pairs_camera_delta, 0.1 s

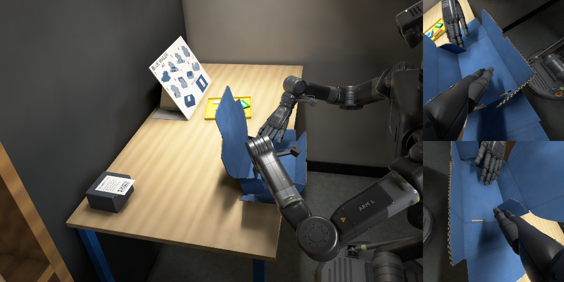R 285 -7 1425, 17 77 62, -77 49 -41, 29, tips 56 104 74, 28 143 97, 3 153 102, -18 146 97, -40 123 85. L 204 175 1164, 15 95 25, -17 28 -94, 30, tips 55 -104 74, 27 -144 96, 4 -154 101, -18 -145 97, -40 -123 85. Base. Camera 1649, -9 -82 -57

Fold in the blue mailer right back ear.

R: position x=-14 y=+18 z=-29 rotation rx=+2.5 ry=+5.7 rz=-0.2 grip=+1 thumb thumb_x=+1 thumb_y=+0 thumb_z=+0 index index_x=+0 index_y=+1 index_z=+0 middle middle_x=+1 middle_y=+1 middle_z=-1 ring ring_x=+0 ring_y=+1 ring_z=-1 little little_x=+0 little_y=+0 little_z=+0 | L: position x=+1 y=+9 z=+0 rotation rx=-3.3 ry=+0.5 rz=-0.1 grip=-15 thumb thumb_x=+0 thumb_y=+0 thumb_z=+0 index index_x=+0 index_y=+1 index_z=+0 middle middle_x=-2 middle_y=+13 middle_z=+13 ring ring_x=+0 ring_y=+0 ring_z=+0 little little_x=+0 little_y=+0 little_z=+0 | base forward=+0 left=+0 turn_left=+0.0
